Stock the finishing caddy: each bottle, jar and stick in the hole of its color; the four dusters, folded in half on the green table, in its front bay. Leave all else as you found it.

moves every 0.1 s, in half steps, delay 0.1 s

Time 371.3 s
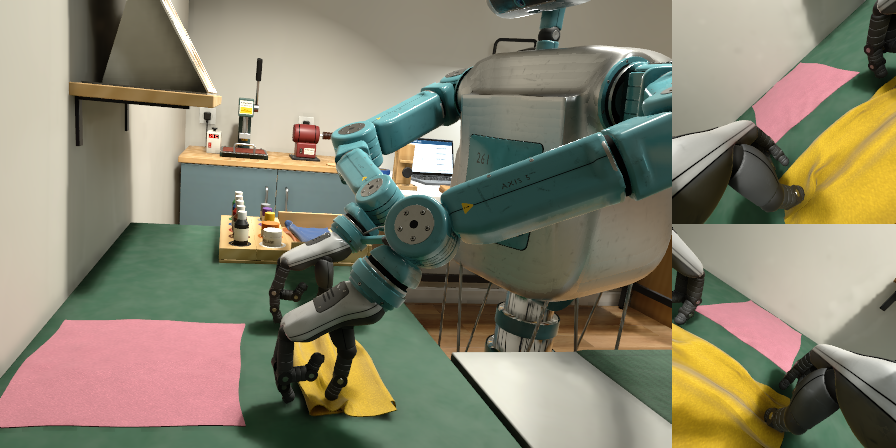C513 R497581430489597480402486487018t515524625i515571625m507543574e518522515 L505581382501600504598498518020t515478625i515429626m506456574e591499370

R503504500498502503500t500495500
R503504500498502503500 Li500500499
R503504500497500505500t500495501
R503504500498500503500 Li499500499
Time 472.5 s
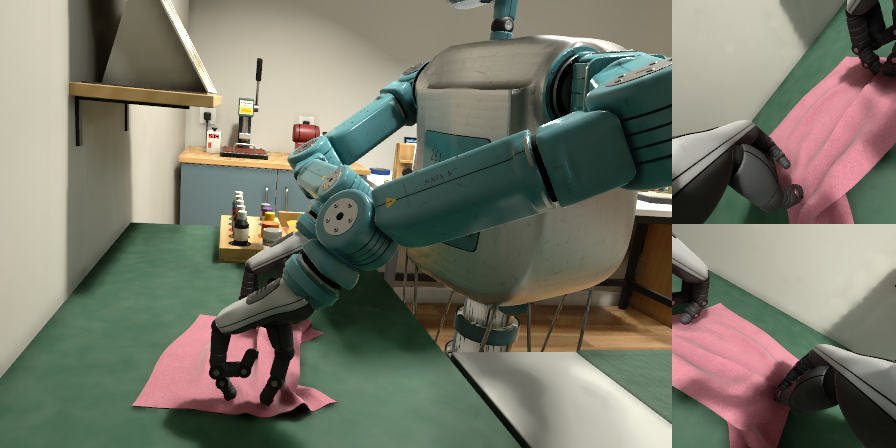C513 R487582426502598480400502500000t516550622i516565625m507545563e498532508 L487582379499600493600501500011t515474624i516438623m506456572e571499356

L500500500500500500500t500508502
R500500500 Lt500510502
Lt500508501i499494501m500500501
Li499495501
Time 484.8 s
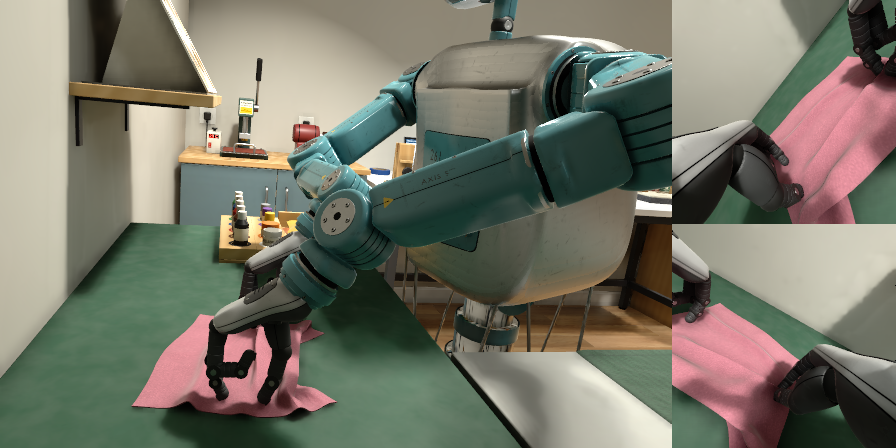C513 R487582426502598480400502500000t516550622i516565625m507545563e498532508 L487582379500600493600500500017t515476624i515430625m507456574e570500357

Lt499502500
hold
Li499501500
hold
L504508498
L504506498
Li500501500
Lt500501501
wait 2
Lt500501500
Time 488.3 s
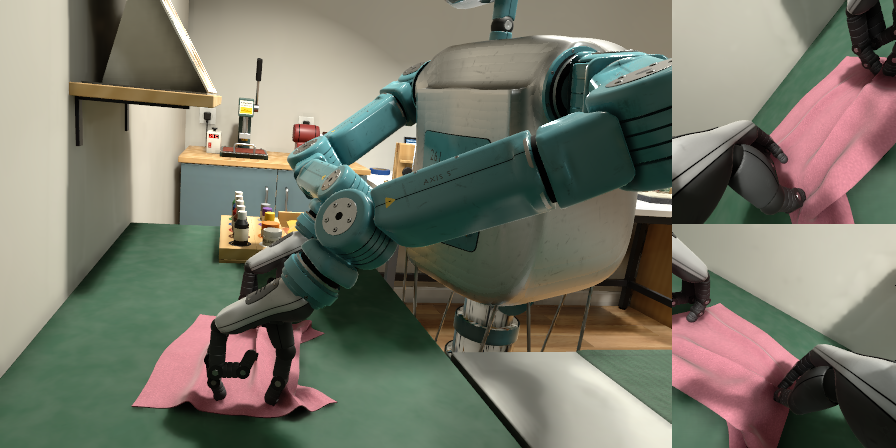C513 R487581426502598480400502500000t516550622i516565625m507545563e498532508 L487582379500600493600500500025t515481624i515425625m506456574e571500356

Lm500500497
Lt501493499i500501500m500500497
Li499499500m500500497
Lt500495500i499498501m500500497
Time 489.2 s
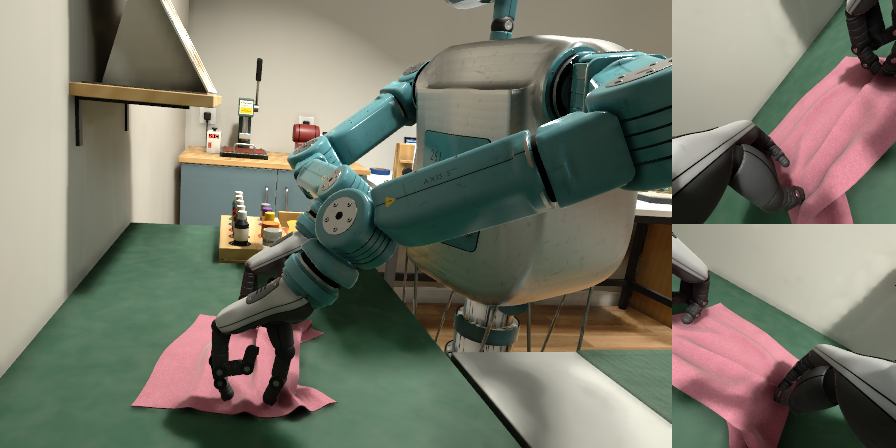C513 R487581426502598480400502500000t516550622i516565625m507545563e498532508 L487582379500600493600500500019t515479625i515432625m507457569e571500356

L498504499t502481496i502513497m500500499
Lt502478494i502517495m500500497
L500504500t501485496i501514496
L500504500t501491497i501509497m500500497
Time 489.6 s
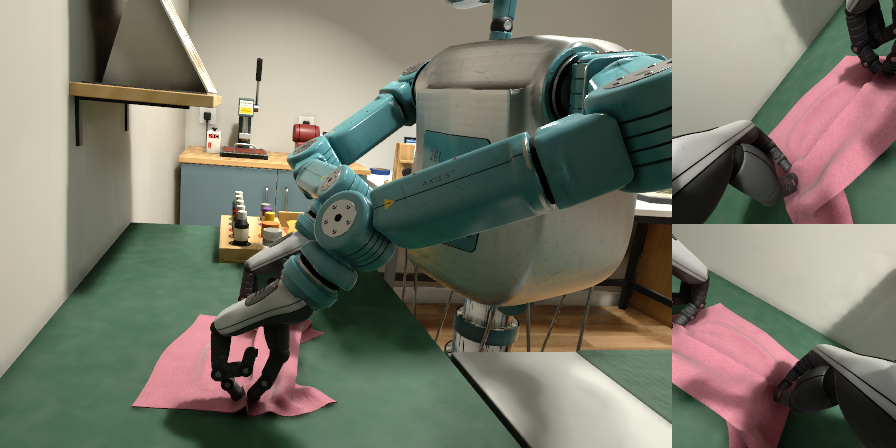C513 R487582426502598480400502500000t516550622i516565625m507545563e498532508 L487582379500600493600500500000t516460621i517445622m507457568e571500356

Lt501492498m500500497
L498506499t501491497i502508497m500500497
Lt501491497i502509497
L500506500m500499498
L500506500t501490497i501510497
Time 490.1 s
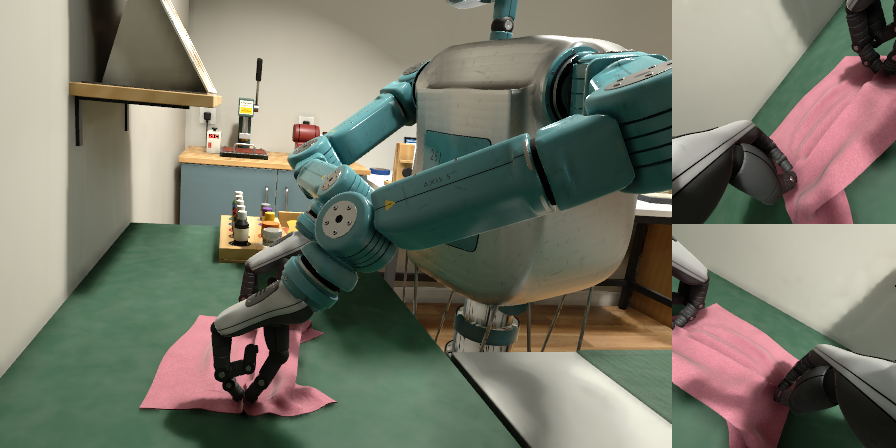C513 R487581426502598480400502500000t516550622i516565625m507545563e498532508 L487582379499600493600501500000t517460621i518445622m507457564e571500357

Lt500490497m500499499
Lt500489496i501510496
L500506500t500488496i501511496
Lt501488496
hold
Lt501487496
Li502512495
R500498500 L501502498
R500494500 L500498497t501487495
R500490500 L498496499t501487495i502513495
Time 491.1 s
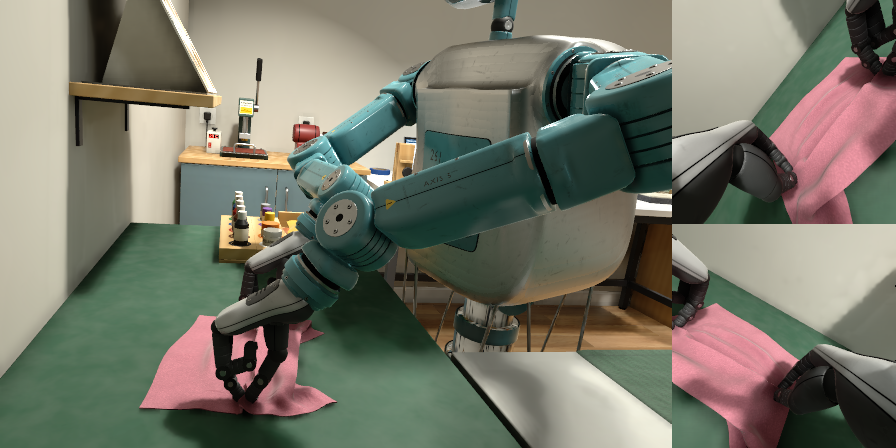C513 R487581426502598480400502500000t516550622i516565625m507545563e498532508 L487582379499600493600501500000t516459622i516445624m507455563e571500356

R500490500 L500492500
R500488500 L500488500
R502488501 L500486500t501486495i502514494
R502486501 L500484500
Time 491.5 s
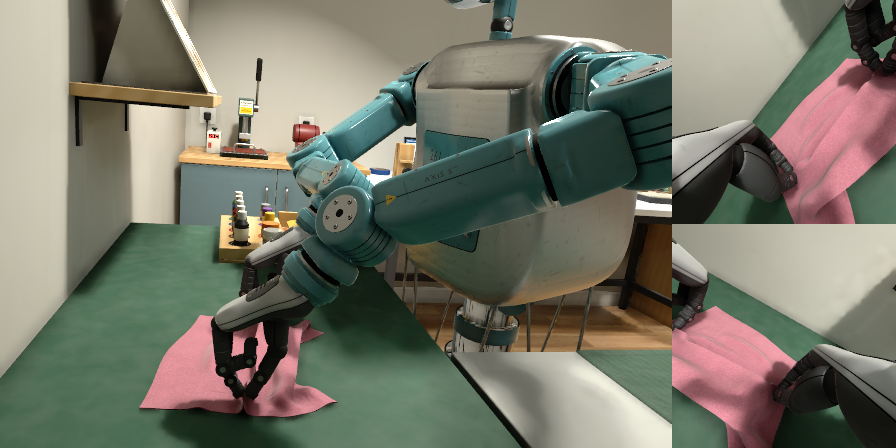C513 R487579426502598480400502500000t516550622i516565625m507545563e498531508 L487580379500600493600500500000t516460622i516445624m507455563e571499356

R500484500 L502482501
R500480500 L502480501
R500480500 L500480500i503515494
R500482500 L500480500
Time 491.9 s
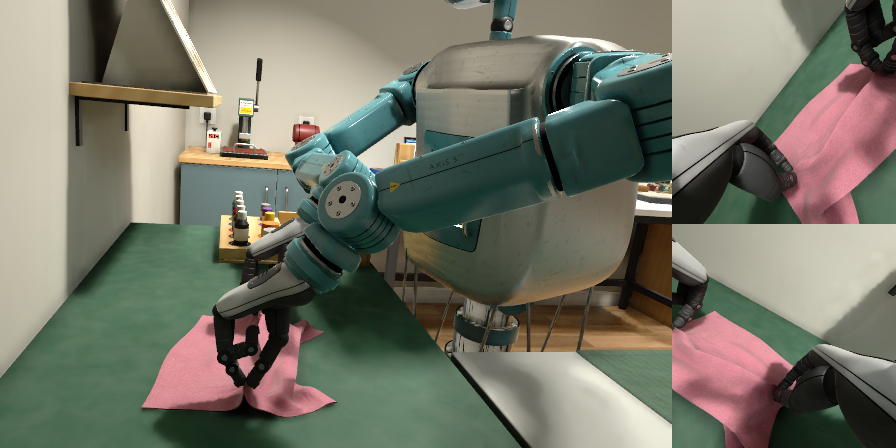C513 R487576427502598480400502500000t516550622i516565625m507545563e497530508 L488577379500600493600500500000t516459623i516445624m507455563e572497356

R500482500 L502482501
R500484500 L502484501
R503486500 L500486500t501485494
R500492500 L500490500
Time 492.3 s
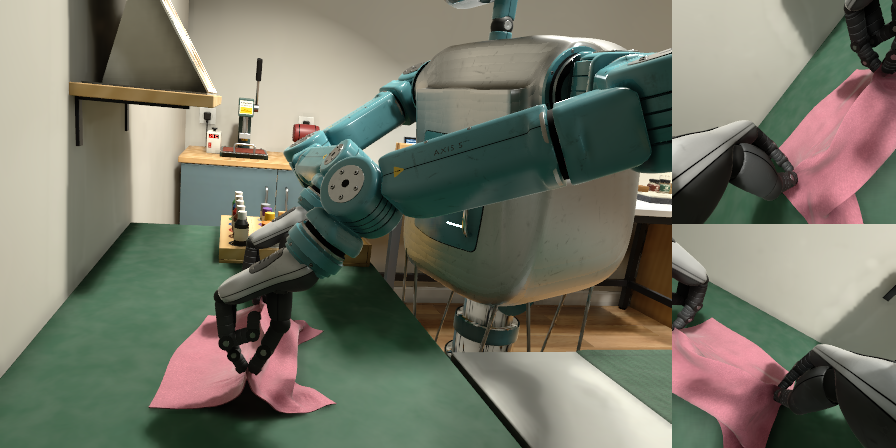C513 R487572427502598480400502500000t516550622i516565625m507545563e496529508 L488573379500600493600500500000t516459623i517445624m507455563e573496355

hold
R500500500
hold
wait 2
R500490500 L500492500
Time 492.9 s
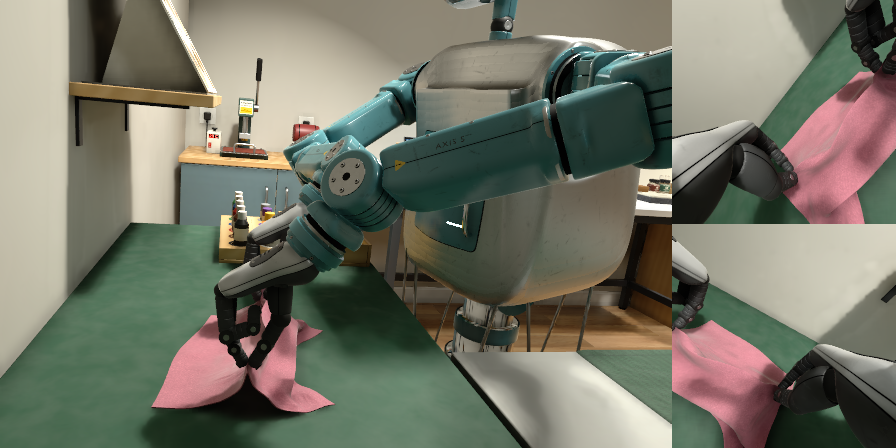C513 R488571426502598480400502500000t516550622i516565625m507545563e496529508 L488571379500600493600500500000t517459623i518445624m507455563e574495355

R502480501 L502480501
R503470500e491484499 L503470500
R503466500e491482496 L503466500
R503464500499500502500e491484496 L503462500
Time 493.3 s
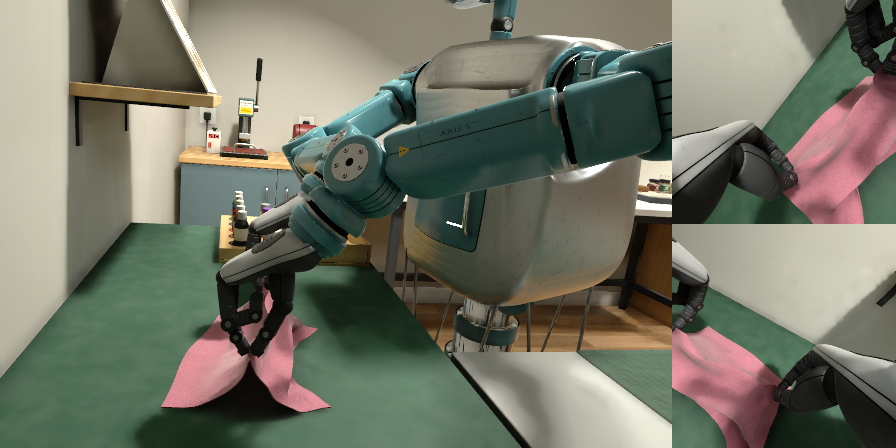C513 R488566426502598480400502500000t516550622i516565625m507545563e495527507 L488567379499600493600501500000t517459623i518445624m507455563e575493354

R504464501 L504462501
R507462500 L506464499
R510464500e490474493 L507464500e510478497
R510464500e485464494 L510464500
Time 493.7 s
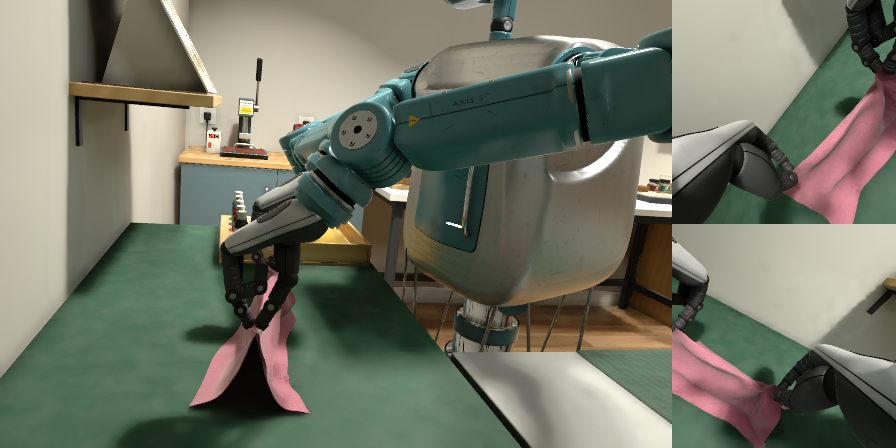C513 R489558427501598479400501500000t516550622i516565625m507545563e494524506 L489559379500600493600501500000t517459623i518445624m507455563e577490354

R512466501e483460493 L512464501
R513466502e486460492 L514466500500500497500
R516466502e487458491 L517468500
R519472501e490460490 L519472501500500500500
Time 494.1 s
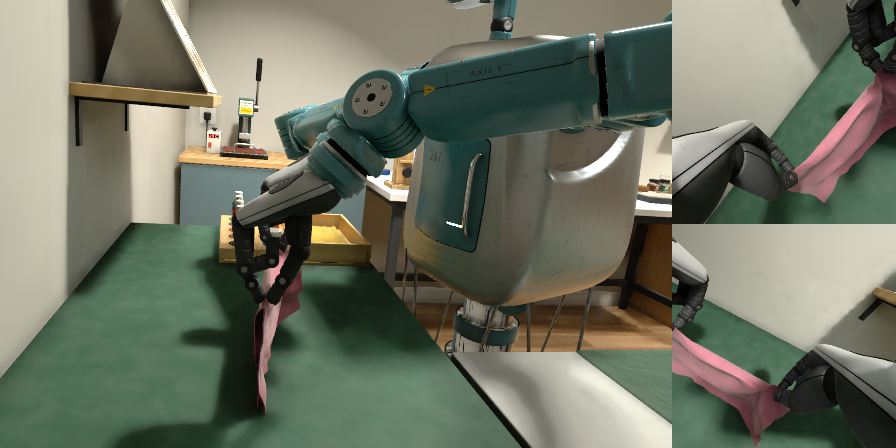C513 R492551427501598479400501500000t516550622i516565625m507545563e491516504 L492551379500600493600500500000t517459623i518445624m507455563e580486353

R522478501e493464490 L522478501
R523484502e497472490 L524484500
R525490503e500480490 L524490500
R526492501e500484490 L526492501
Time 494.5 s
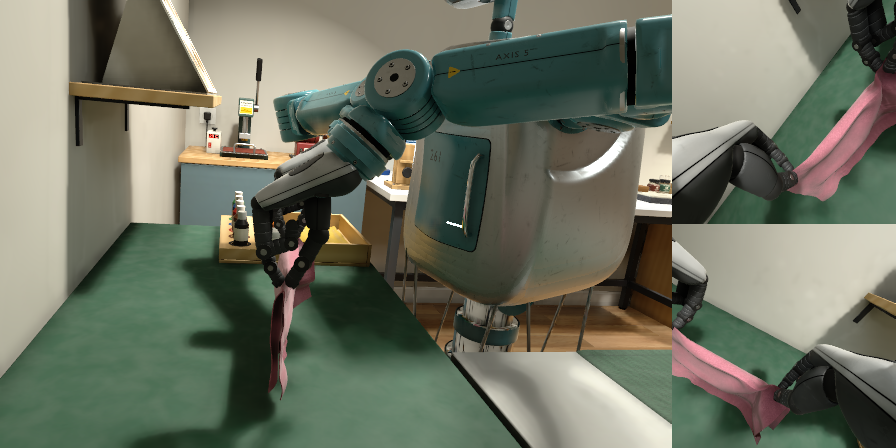C513 R496546427501598479400501500000t516550622i516565625m507545563e489509502 L497547379500600493600500500000t517459623i518445624m507455563e585485352

R526492501e503484490 L526494501
R523492502e503484490 L522494501
R519494501e501484491 L519494501
R510500500
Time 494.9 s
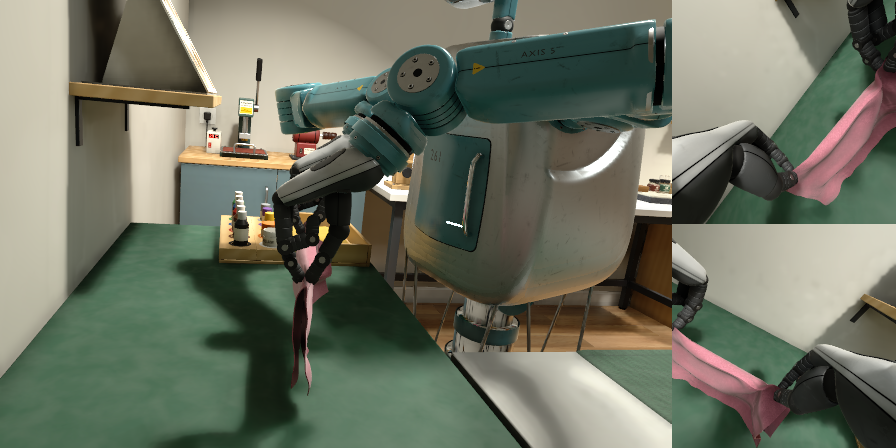C513 R502545428501598479400501500000t516550622i516565625m507545563e490505500 L502546380500600493600500500000t517459623i518445624m507455563e590485351

hold
R500500500
L500500500
hold
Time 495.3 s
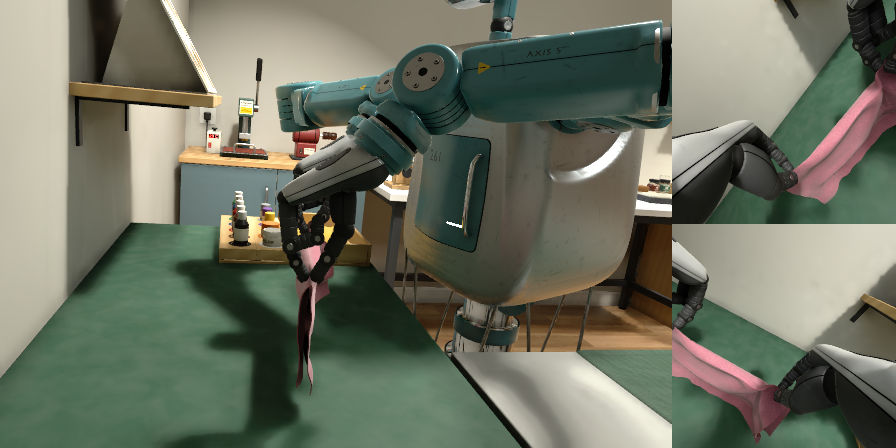C513 R503545428501598479400501500000t516550622i516565625m507545563e490504499 L503545380500600493600500500000t517459623i518445624m507455563e592485351

hold
hold
hold
hold
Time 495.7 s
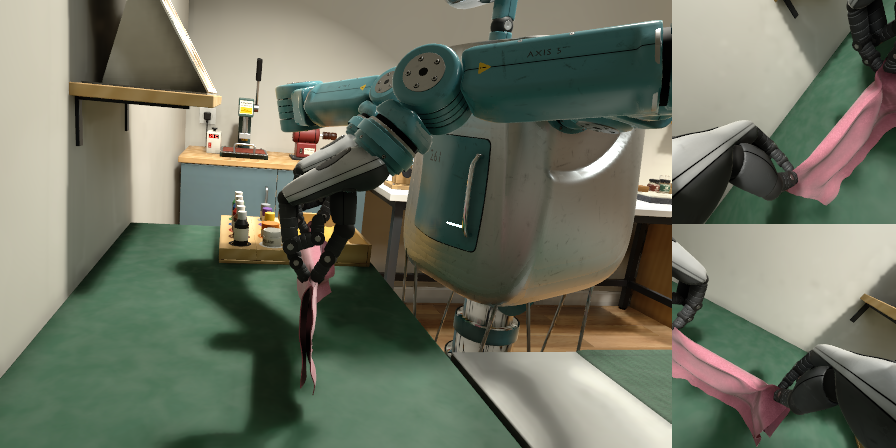C513 R503545428501598479400501500000t516550622i516565625m507545563e490504499 L503545380500600493600500500000t517459623i518445624m507455563e592485351

hold
hold
hold
hold
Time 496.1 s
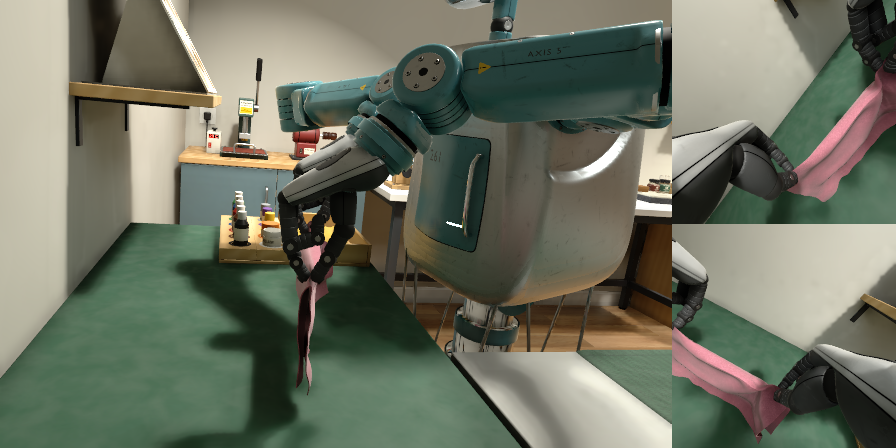C513 R503545428501598479400501500000t516550622i516565625m507545563e490504499 L503545380500600493600500500000t517459623i518445624m507455563e592485351

hold
hold
hold
hold
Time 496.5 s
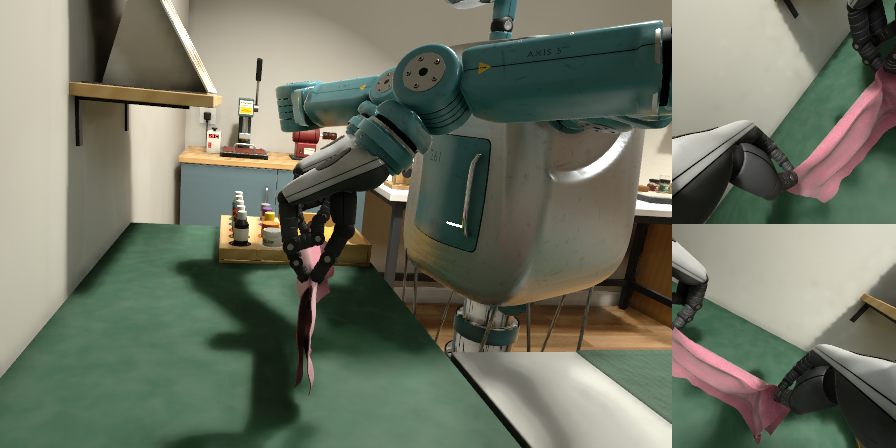C513 R503545428501598479400501500000t516550622i516565625m507545563e490504499 L503545380500600493600500500000t517459623i518445624m507455563e592485351

hold
R496508499 L496506499
R490516500e494490505 L488514499
R486520500e493482507 L484520498
R481522499e493490510 L481522499
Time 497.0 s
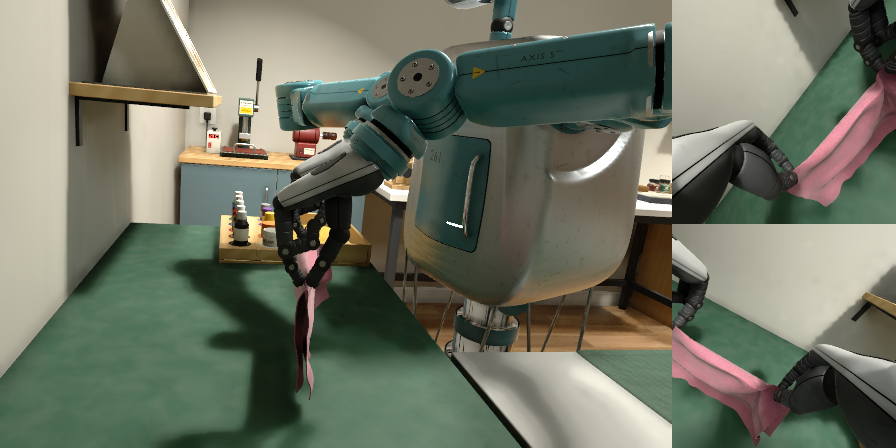C513 R501547427501598479400501500000t516550622i516565625m507545563e489504500 L501547379500600493600500500000t517459623i518445624m507455563e591485351

R478524499 L477524498
R473526500 L471526499
R467524498 L467524498
R465524497 L464524499
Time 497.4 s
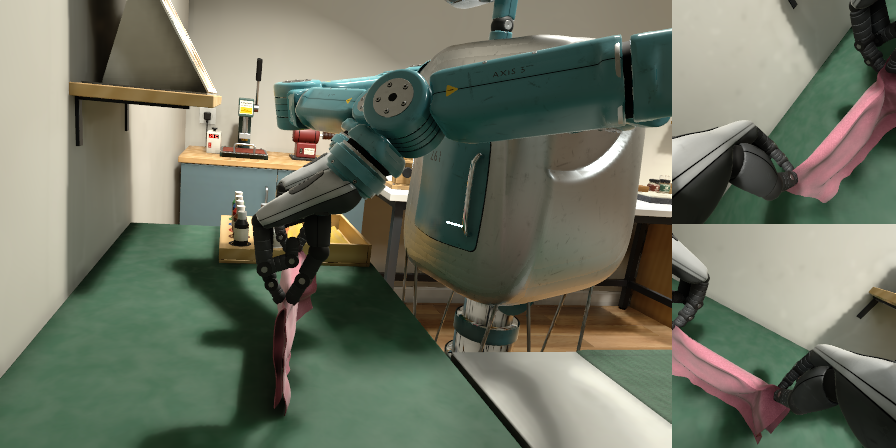C513 R496552427501598480400501500000t516550622i516565625m507545563e488503502 L496552379500600493600500500000t517459623i518445624m507455563e585486352

R465526497 L467526498
R467528498 L467526498
R467528498 L467526498
R467528498 L467528498
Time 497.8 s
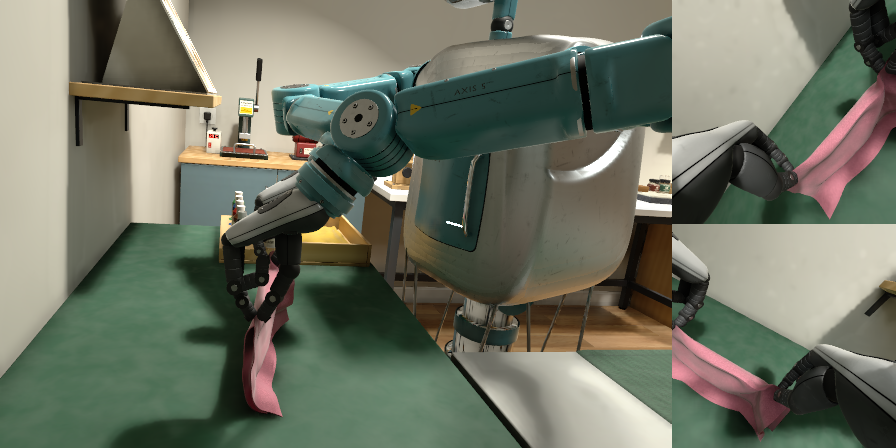C513 R489558427501598480400502500000t516550622i516565625m507545563e487506504 L488558379500600493600500500000t517459623i518445624m507455563e577488354

R468530500 L470530498
R468530500 L470530498
R467530498 L470528498
R470528498 L470528498
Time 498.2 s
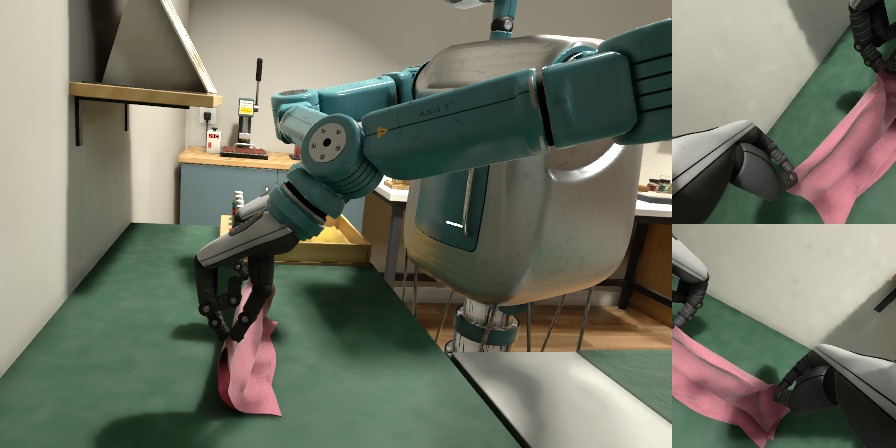C513 R482564426501598480400501500000t516550622i516565625m507545563e487508506 L482564378500600493600500500000t517459623i518445624m507455563e570491356

R472526498 L472526498
R476524500 L476522500
R476522500 L478520499
R478522499 L478520499e474506513
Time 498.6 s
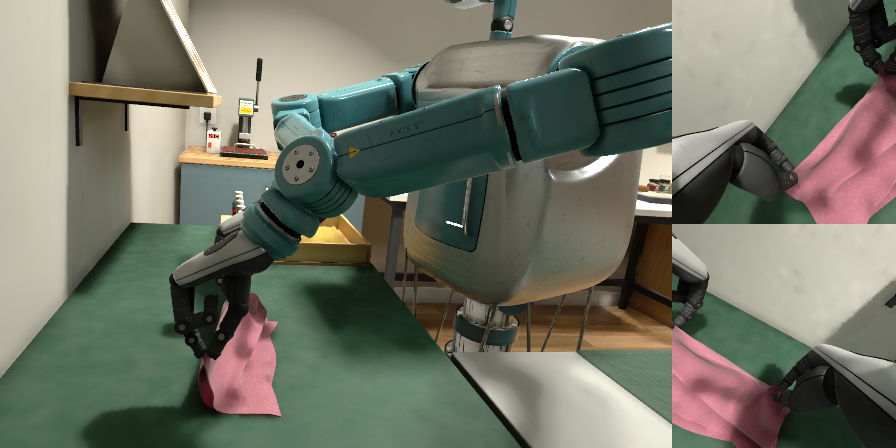C513 R476570426501598480400501500000t516550622i516565625m507545563e487511507 L476570378500600493600500500000t517459623i518445624m507455563e564494359

R480522498 L477522498
R480522498 L478522499
R478520499 L478520499
R478520499 L478520497
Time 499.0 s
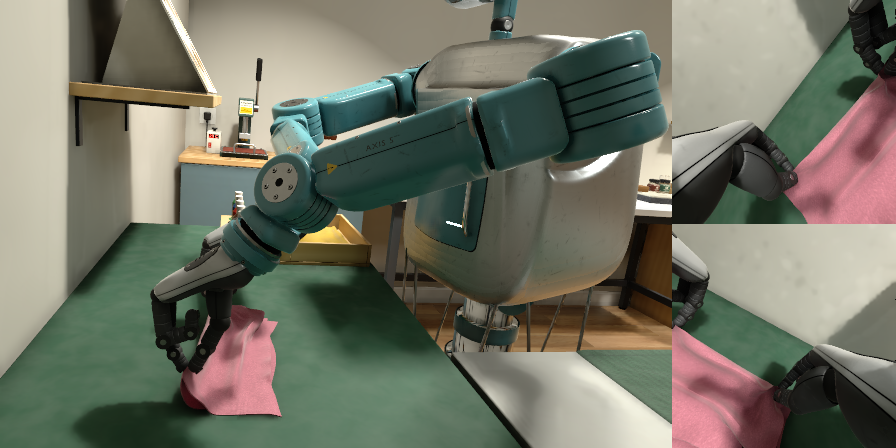C513 R471574426501598480400502500000t516550622i516565625m507545563e488513507 L471574378500600493600500500000t517459623i518445624m507455563e559496361

R478520499 L478520499
R480520498 L478520499
R483518500 L482516497
R487514501 L488512499
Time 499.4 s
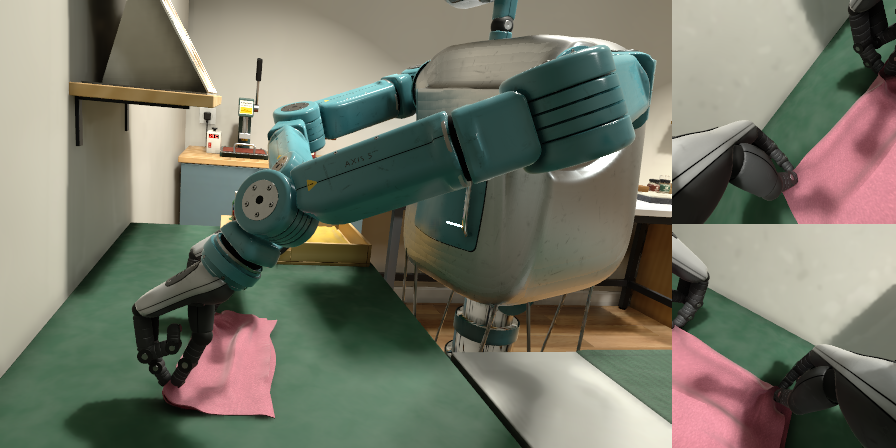C513 R467579426501598479400502500000t516550622i516565625m507545563e489515507 L466578378500600493600500500000t517459623i518445624m507455563e555499365

R493506500 L493506500
L497502500
hold
hold
R498500499 Lt500488496i501512495
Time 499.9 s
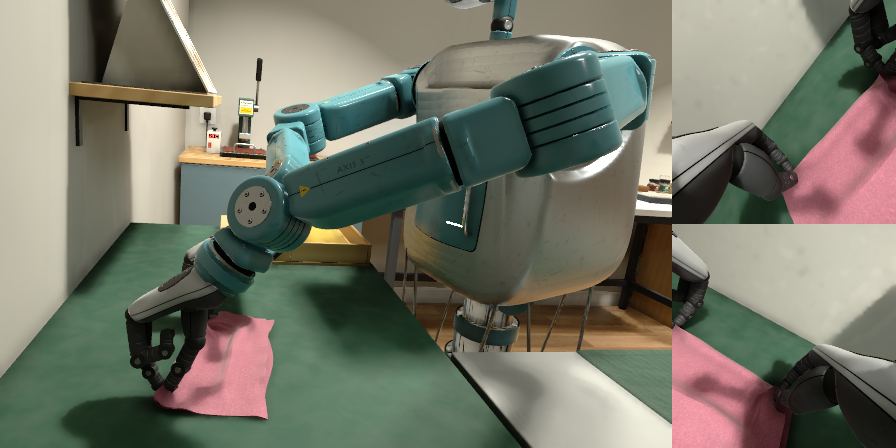C513 R465580426501598479400501500000t516550622i516565625m507545563e489515507 L465580378500600493600500500000t517459623i518445624m507455563e553500366

R496500499t501509496i502487496 L498500499t500490496i501511496
R496498499t500506497i501490497 L497498500t500494498i501507498m500500502
R497498500t500504498i501492498 L497498500t500502500i499500500m500500504
R497498500t500499500i500493499m500499502 L497498500t499508501i498494501m499501510
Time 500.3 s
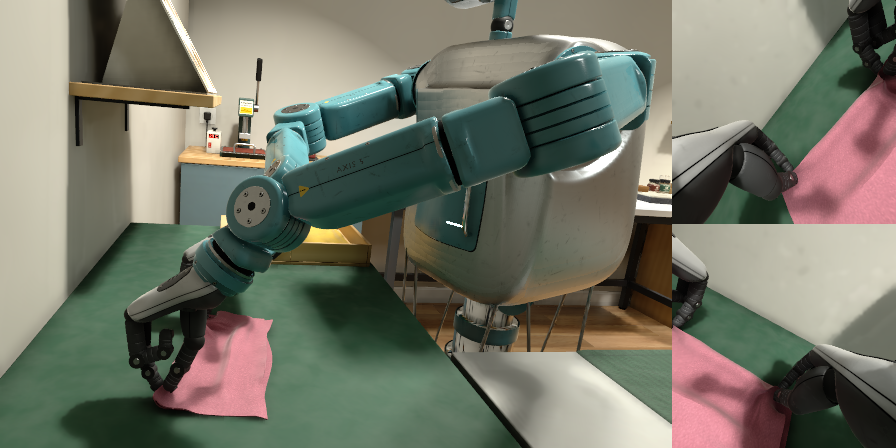C513 R465580425501598479400501500000t516550622i516565625m507545563e489515507 L465579378500600493600500500000t516460623i517445624m507455564e553500366

R496498499t500489502i500496500m500498507 L497498500
R496498499t499481502i499500500m500499507 L497498500t499509501i499491501
R496498499t499484502i499500501m499500508 L498498499t500504501i500497500m500500502
R497498500t499486501i499505501 L498498499t500506500i500494500m500500501
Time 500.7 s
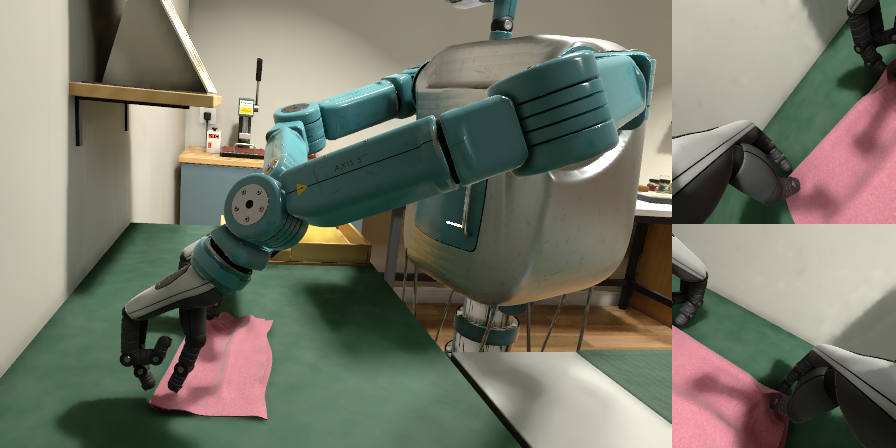C513 R464579425501598479400501500001t516537624i516563625m507543569e489515507 L464579378500600493600500500006t515468624i515438625m506456573e553500366

R497496500t500495500i500502500m500499503 L498496499t500502500i499498500m500500501
R498492499t500493500i500505500m500500502 L500494500t500506500i499494500
R500490500t500499500i500501500 L500492500t500502500i500498500
R502492501t500494500i500506500 L500492500t500506500i500494500
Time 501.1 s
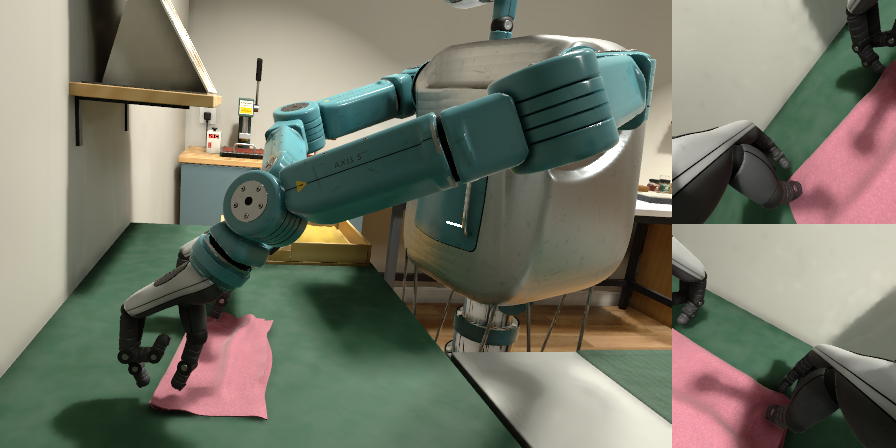C513 R463578425501598479400501500013t515527624i515567625m506543574e489515507 L464578378500600493600500500013t515473624i515433625m506456574e553500366

R500494500t500496500 L502492501t500504500i500496500
R500496500
L500498500
hold
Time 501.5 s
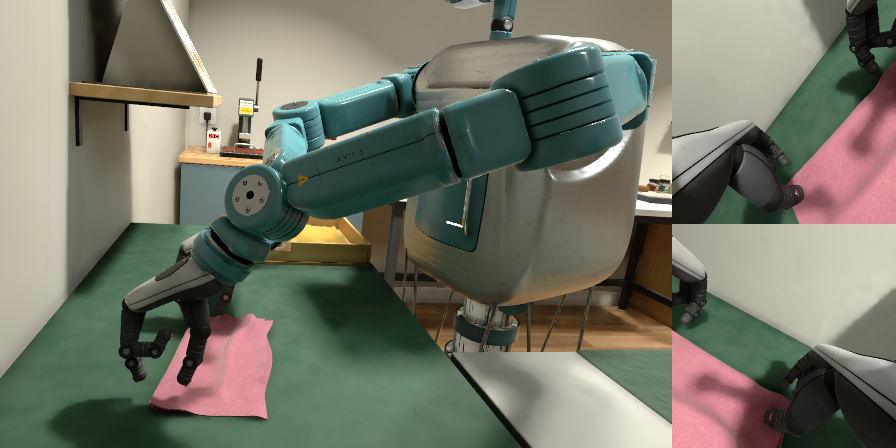C513 R464577425501598479400501500020t515523624i515571625m506544574e489514507 L464577378500600493600500500019t515477624i515429625m506456574e553499366

hold
R497502500 L501502498
R496504499500498497500 L504506498500500497500
R494508498501498496500 L506510499
R493510500501500496500 L504512501500500497500
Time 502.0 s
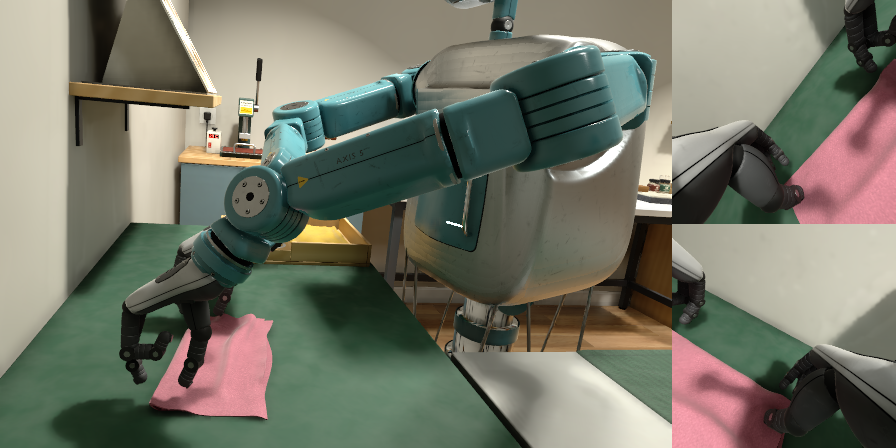C513 R463577425503598479400503499020t515523624i515572625m506544574e488514507 L465577377501600493600499500020t515478624i515429625m506456574e553499366

R496512499 L503514500
R497514500 L503514500501500498500
R500514500 L502514501
R500512500 L500512500
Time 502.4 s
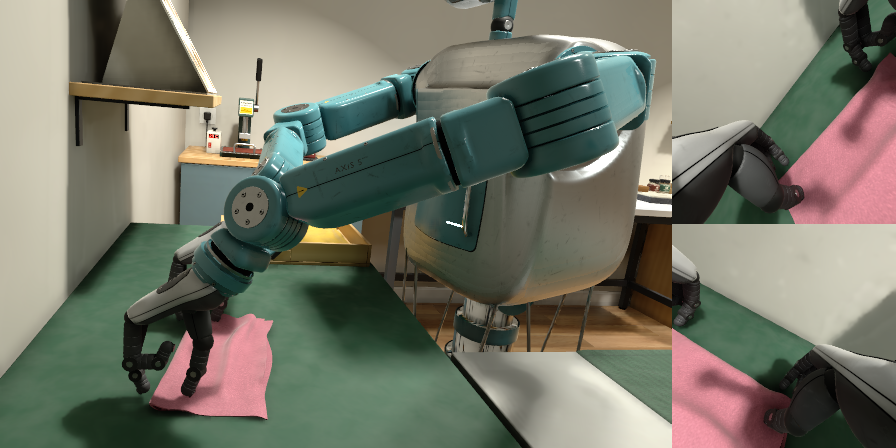C513 R462580425504598480400504500020t515523624i515572625m506544574e489515507 L466580377503600493600497500020t515478624i515429625m506456574e553500366

R500508500
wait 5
R501502498i499499500 L500504500
Li499499500
R501504498 L501506498
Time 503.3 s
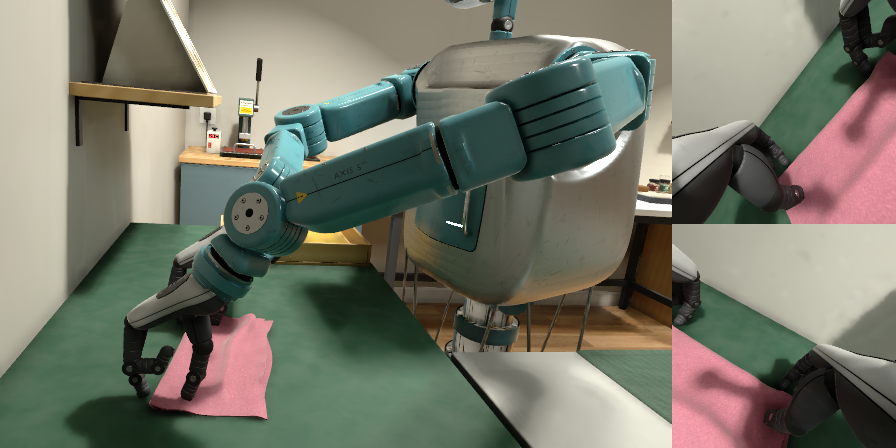C513 R462581425504598480400504500020t515522624i515572625m506544574e490516507 L465581378502600493600498500020t515478624i515429625m506456574e552501367

Ri500499500
R500504500 L501506498
hold
Ri500499500 Lt501500500i500498501
hold
R500504500500500497500
hold
Ri500498500 Li499497500
hold
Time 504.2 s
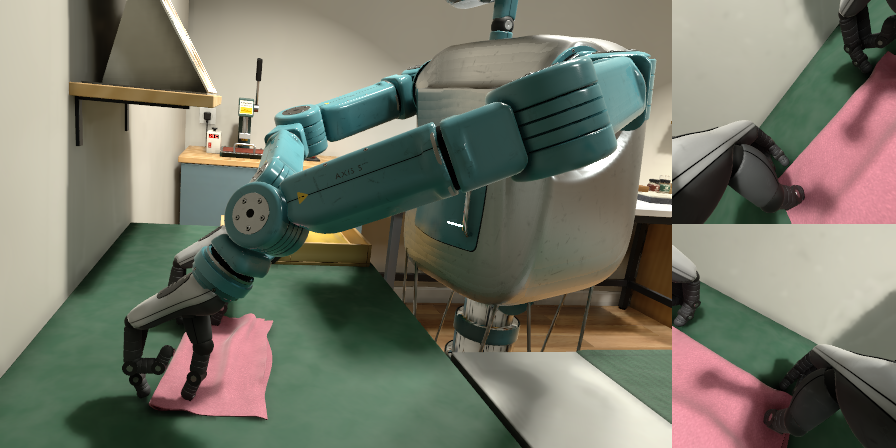C513 R462581425504598479400504500020t515522624i515572625m506544574e490516507 L465581378502600493600498500020t515478624i515429625m506456574e552501367

R503504500t500505500i500494500 Lt500495500i500505500
R506504499502500501500 L506506499i500505500
R507502500500500503500t500505500i500493500 L508506499i500505500
R510502500t500504500i500492500 L511506498500500500500t500496500i501507499
R510502500t500504500i501493500 L511506498t500496500
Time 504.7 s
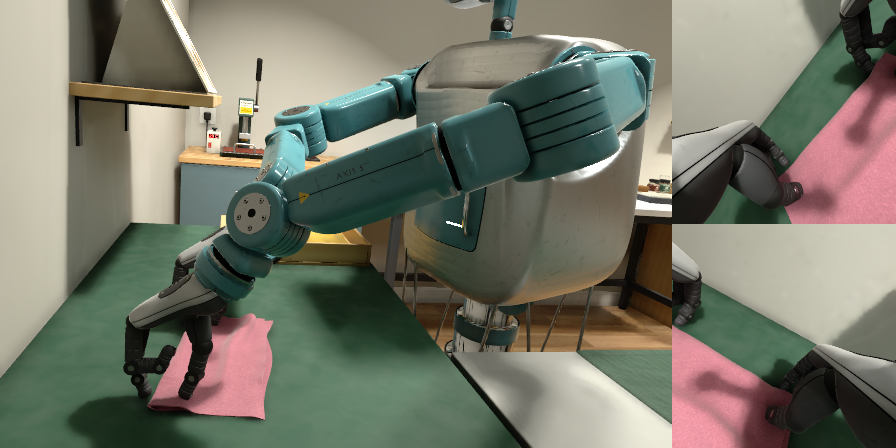C513 R463581425503598479400503500013t515528624i515567626m506544574e490516507 L466581377501600493600499500015t515473624i515431626m506456574e553501366

R508502499502500501500t500504500i501492499 L510506500i500507499
R507502500t500504500i501491499 L510506500t500497500i500505500
R507502500500500500500t500504500 L510506500t499497500i500504500
R507502500t500503500i501495500 L510506500i501505500
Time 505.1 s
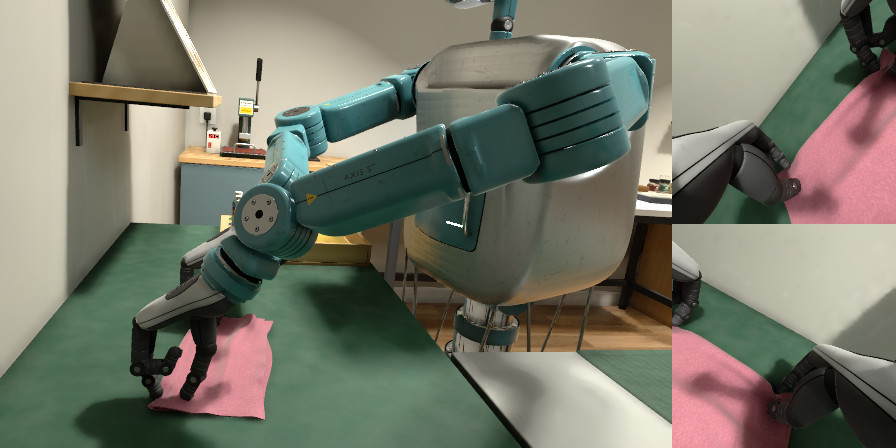C513 R465581425502598480400502500003t515533624i516558626m506544574e490517507 L468581377501600493600499500007t516468624i515435626m506456574e555501365

R508504499t500504500i501495500 L510506500t500497500i501507499
R506504499t500504500i501495500 L512508501t500497500i501508499
R508502499t500504500i501493499 L512508501t500497500i501508499
R508504499t500504500i501492498 L510506500t500497500
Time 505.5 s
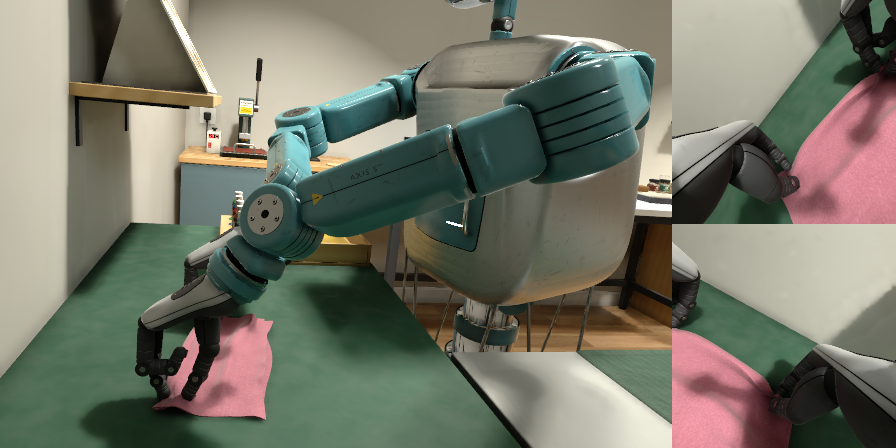C513 R466581425502598479400502500000t515537624i516556627m506544574e490517507 L469581377501600493600499500002t515465624i515438626m506456574e556501364

Rt500504500i501492498 Lt500497500i501508499
Rt500505500i500497499 Lt500497500i501508499
Rt500506500 L503508500t500497500i501508499
Rt501505499i501492498 Lt500496500i501509498
